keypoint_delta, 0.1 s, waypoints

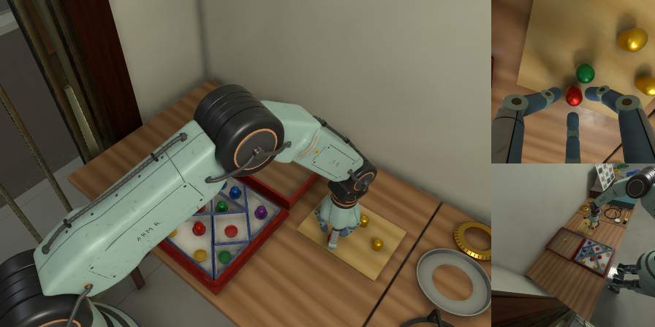R 212 875 535, 0 100 0, 68 0 -73, 38, tips 0 -26 147, 23 14 147, -24 13 147. Base. Camera 920, -1 75 66, 100 1 0

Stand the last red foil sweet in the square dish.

R500512500506500494494500506t500505500i495497500m505498500 B500500500
